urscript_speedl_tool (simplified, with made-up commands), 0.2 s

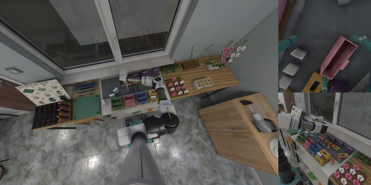R -159 1123 534, 1 100 0, -23 0 97, 154, tips 0 -84 199, 72 42 199, -72 41 200. Base. Camera 1930, 0 93 36, 100 0 0

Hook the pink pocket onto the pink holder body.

speedl(in_tool([0.000, 0.000, 0.000, 0.00, 0.00, 0.00]), a=5)
rq_move(38)
set_thumb([0.000, 0.000, 0.000])
set_index([-0.030, -0.019, 0.000])
set_middle([0.027, -0.011, 0.001])
set_base([0.000, 0.000, 0.00])
